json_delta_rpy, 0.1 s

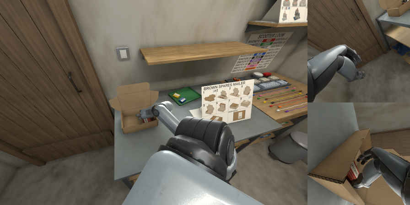R 410 -461 850, 49 -42 -76, 67 75 1, 68, tips 17 3 124, 27 87 125, 6 88 124, -13 40 65. L 456 292 958, 13 -11 -99, -77 62 -17, 30, tips 17 -23 124, 26 -70 124, 6 -70 125, -13 -40 66. Base. Head -59 42. Camera 94 -71 1433, 39 -63 -67, -85 -52 0

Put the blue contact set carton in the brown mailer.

{"right": {"position": {"x": 0.1, "y": 0.0, "z": 15.0}, "grip": 0.68}}
